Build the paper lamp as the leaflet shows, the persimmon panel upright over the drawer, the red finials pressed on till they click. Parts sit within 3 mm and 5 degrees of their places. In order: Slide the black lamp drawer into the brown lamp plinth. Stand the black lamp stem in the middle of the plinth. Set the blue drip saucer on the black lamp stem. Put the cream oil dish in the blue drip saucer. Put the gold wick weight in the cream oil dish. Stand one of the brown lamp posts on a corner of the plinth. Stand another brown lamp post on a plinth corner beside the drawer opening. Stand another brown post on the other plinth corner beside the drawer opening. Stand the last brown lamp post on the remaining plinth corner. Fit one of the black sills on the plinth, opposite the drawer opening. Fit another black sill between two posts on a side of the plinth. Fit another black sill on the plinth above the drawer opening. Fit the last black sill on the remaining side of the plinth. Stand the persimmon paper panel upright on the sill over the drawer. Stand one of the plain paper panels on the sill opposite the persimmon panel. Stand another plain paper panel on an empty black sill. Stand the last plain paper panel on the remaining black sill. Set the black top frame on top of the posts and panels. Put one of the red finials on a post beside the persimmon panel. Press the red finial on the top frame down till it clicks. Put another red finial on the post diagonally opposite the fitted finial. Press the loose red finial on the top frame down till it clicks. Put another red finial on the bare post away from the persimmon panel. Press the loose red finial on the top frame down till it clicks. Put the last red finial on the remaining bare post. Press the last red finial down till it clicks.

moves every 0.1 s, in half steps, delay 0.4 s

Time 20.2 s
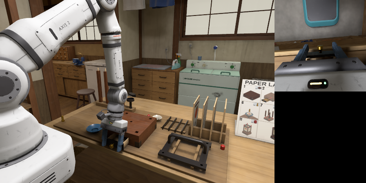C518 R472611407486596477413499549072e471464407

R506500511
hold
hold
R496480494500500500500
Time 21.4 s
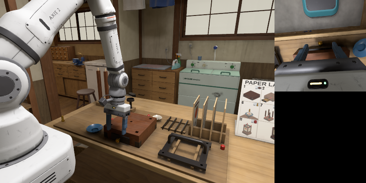C518 R477593415493599489413499549072e465450398

R506436511506500496500
R503468508
R501490503
hold
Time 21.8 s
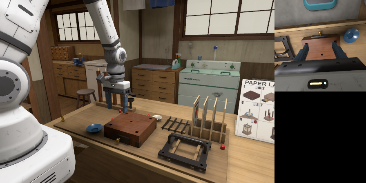C518 R479569419498600498413499550072e453433381

hold
hold
B503500500
B512500501
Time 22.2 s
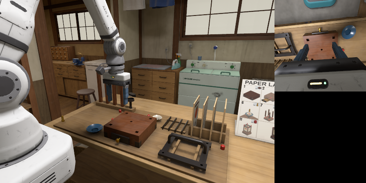C518 R480563420499600500413500550072e449429375

B522500502
R503502503500500500500 B530500503
B535500504
R500500500 B534500505
B527500505
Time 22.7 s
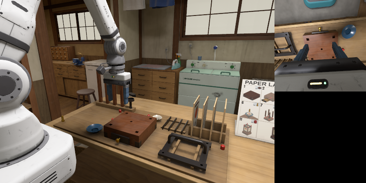C518 R481563421500600500413500550072e451429377

B517500505
hold
hold
hold
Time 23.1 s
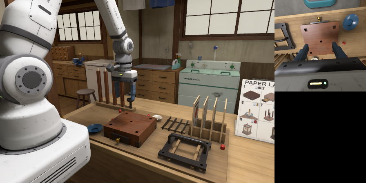C518 R488564434500600500413500550072e457429389

hold
hold
hold
R501502533503490499508 B500500500
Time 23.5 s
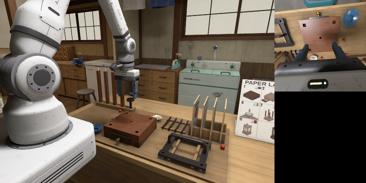C518 R489563437500600500413500550072e459429393

R504506571506476496500
R504510606511466496500
R504512626513460495500
R503516634515456496500
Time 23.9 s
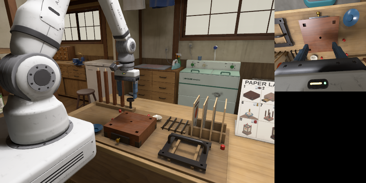C518 R489563437500600500413500550072e459429393

R501520638514456497500
R499524637516456498500
R498528634518456499500
R498538630517456501500
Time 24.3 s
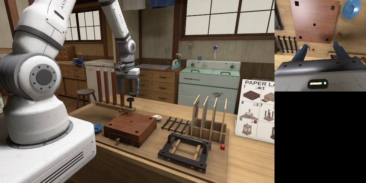C518 R490565458502600507404500529080e461435403

R496548618514458502500
R496554585511470500500
R495550550508484501500
R498530521
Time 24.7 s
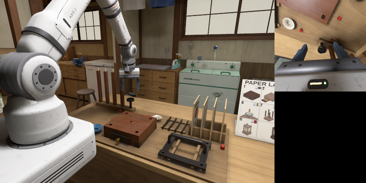C518 R490571487499598518400500496080e463446418

hold
hold
hold
hold
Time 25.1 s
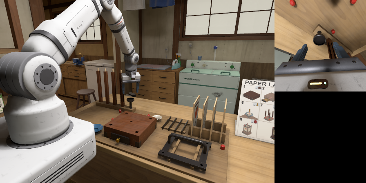C518 R490580505494597523403500474080e466461430

R501528507
R499554513
R497564516500498500500
R496554514
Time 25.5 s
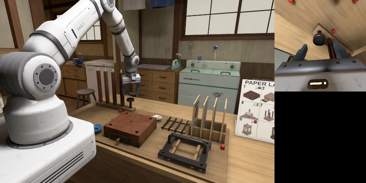C518 R490583506493597525404500473080e467462431

R497530507
R498510504
R500500500
R501500498500500500460
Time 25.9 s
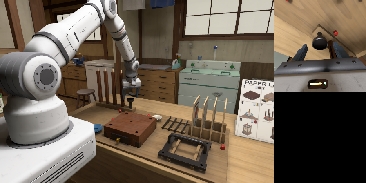C518 R490592509493597524404500473080e468468435

R500498500500500500460
R500500500500500500460
R498500499500500500460
R500500500500500500460
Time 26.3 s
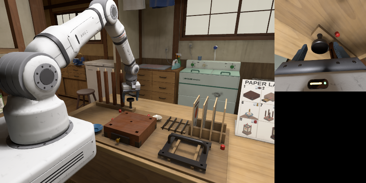C518 R489596510493597525404500472080e468472437

R500498500500500500460
R501498498500500500490
R501500498500500500490
R500500500500500500490
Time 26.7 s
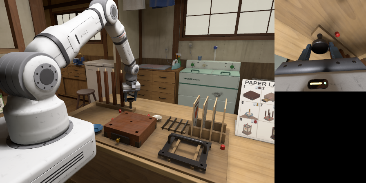C518 R489596510493597525404500473052e468472437

hold
hold
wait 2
R500466500
R500432496
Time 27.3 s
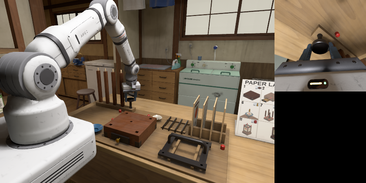C518 R489596510493597525404500472051e468472437

R501406472500496500500
R503402443500490500500
R506416411500488500500
R507440383500488500500
R507458370498486499500
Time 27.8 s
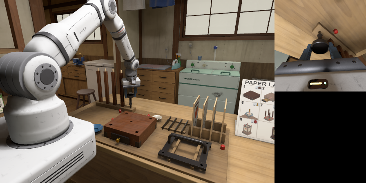C518 R489586509493597525404500472051e467467434

R509470364498486499500
R508482362497486501500
R508494362497488501500
R507518368498488499500
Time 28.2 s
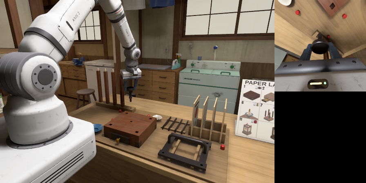C518 R490571489491596525407500464051e466449419

R506540381498488499500
R505552413497490501500
R503552449497492501500
R501536478
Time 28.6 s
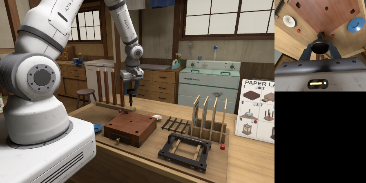C518 R492567460488596524411500455051e466437403

R499514493
hold
hold
hold
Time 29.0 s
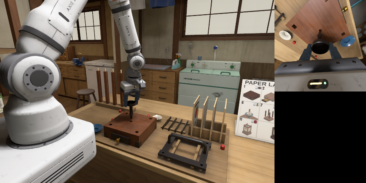C518 R492578444486597522414499449051e472437399

hold
R499504502
R497508501
R499510502
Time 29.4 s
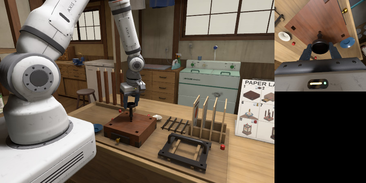C518 R492578444487597522414499449051e473438400

R499510502
R500512500
R500512500
R500512500
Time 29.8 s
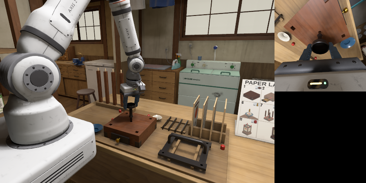C518 R492579444486597522414499449051e473439401

R500510500
R500510500
R500510500
R500512500
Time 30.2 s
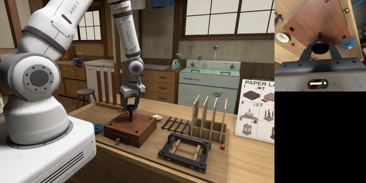C518 R492582444486597522414499449051e475440402

R500512500
R500512500
R500510500
R500508500
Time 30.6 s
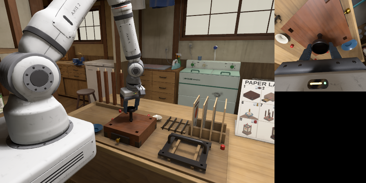C518 R492584444486597522414499449051e476442404

R500500500
hold
hold
hold
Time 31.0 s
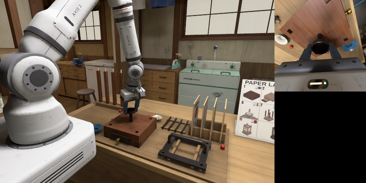C518 R492586444486597522414500449051e477443405

hold
hold
R500500500500500500517
hold
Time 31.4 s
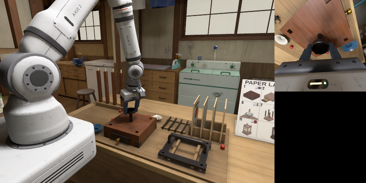C518 R492586444487597522414499449051e477443405

hold
hold
hold
hold
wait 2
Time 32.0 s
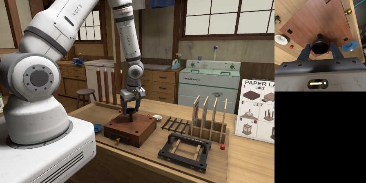C518 R492586444486597522414499449064e477443405

R500472500
R496444500
R474434500495500496500
R445444500490502493540
R416468507488504493540
R396496507486504492540
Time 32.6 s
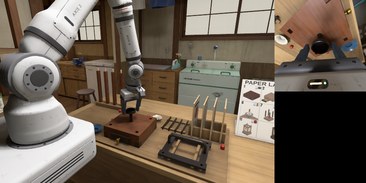C518 R492586444486597522414499449068e476442404

R389526509483504493534
R392548507483506493500
R399564506485506494500
R407572503487504494500
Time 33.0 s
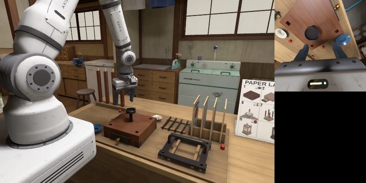C518 R481573445491598516413500450077e463433399

R418580503491504496500
R431582503
R455572502
R478556501500500500500
